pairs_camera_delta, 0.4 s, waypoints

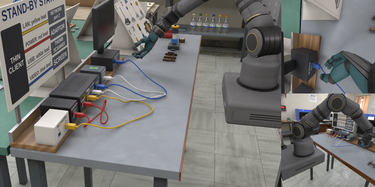R -26 -186 1480, -81 42 -41, 3 73 69, 24, tips 12 22 104, 18 58 105, 4 58 105. Base. Camera 552, 2 -90 -43

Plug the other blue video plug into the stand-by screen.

position x=+39 y=-22 z=-17 rotation rx=+20.3 ry=-2.2 rz=-2.1 grip=+1 thumb thumb_x=+0 thumb_y=+0 thumb_z=+0 index index_x=+0 index_y=+0 index_z=+0 middle middle_x=-1 middle_y=+0 middle_z=+0 | base forward=+0 left=+0 turn_left=+0.0
